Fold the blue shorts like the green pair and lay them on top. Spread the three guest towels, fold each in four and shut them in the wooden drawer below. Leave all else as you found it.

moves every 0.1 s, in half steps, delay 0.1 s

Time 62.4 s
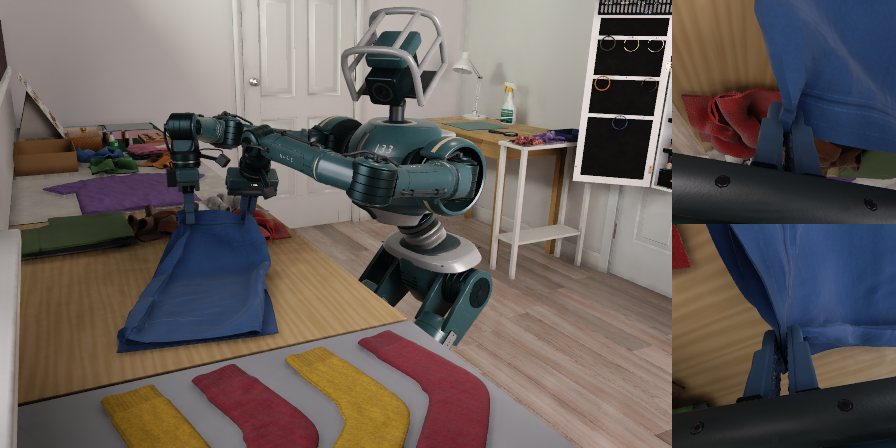C517 R416607585501600496528495404008e424568662 L445606596477589540406490467004e515569529

R505474482505500503500 L509476475516502501500
R504476479505500503500 L508476474516502501500
R503478481506500502500 L508478474513500502500
R501486491 L505488484509500501500
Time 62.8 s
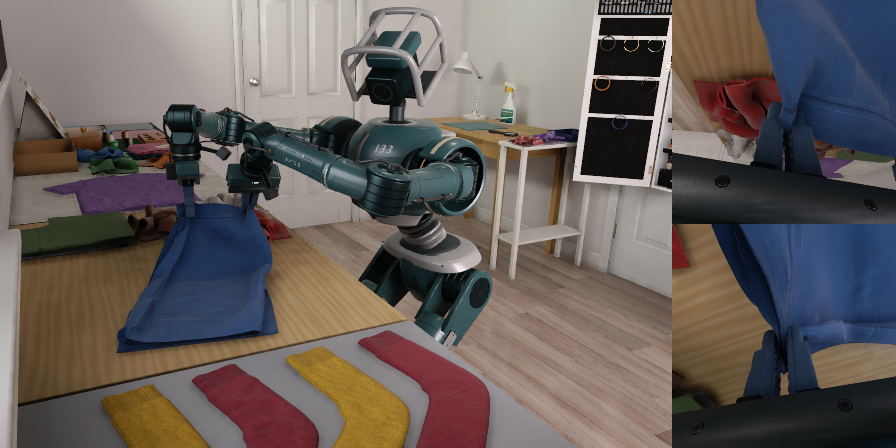C517 R417601581500600499528499404008e426564655 L446600590476583550406493467004e521572524

R499496497
hold
hold
hold
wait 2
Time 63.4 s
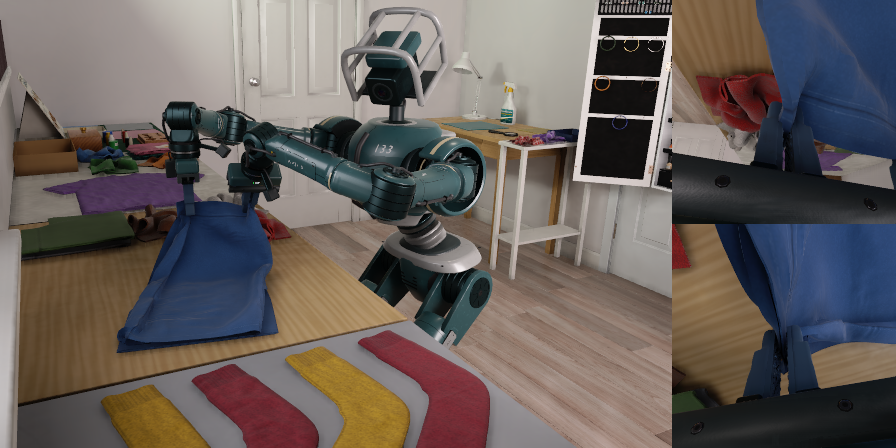C517 R417600580500600500528500404008e427563653 L447599589475581553406493467004e523573523

hold
B501502500
B502507500
B504512500
B506516500
B507520500
